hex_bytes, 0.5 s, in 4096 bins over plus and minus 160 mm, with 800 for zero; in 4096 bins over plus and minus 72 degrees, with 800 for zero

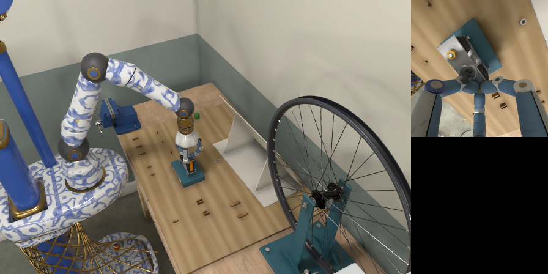R -110 1008 1020, -1 100 0, 79 0 -62, 6, tips 0 -11 132, 9 5 132, -9 6 132. Base. Camera 1140, -3 66 75, 100 4 0

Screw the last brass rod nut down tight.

8007F97FE7F97FA576EEE8007BC81E86E83283D7B683B833800800800
